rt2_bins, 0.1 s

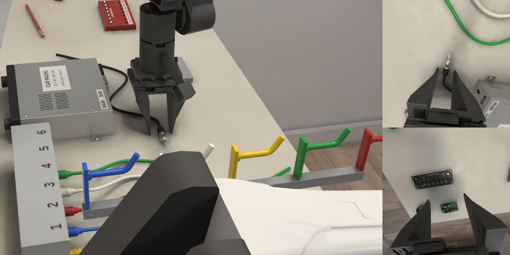R 398 -297 917, -4 1 -100, 0 100 1, 75. L 381 350 812, 0 -4 -100, -100 5 0, 34. Camera 161 -499 1415, 25 79 -56, 96 -27 6

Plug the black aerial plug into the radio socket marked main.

0 128 128 128 128 128 128 0 128 128 128 128 128 128 163
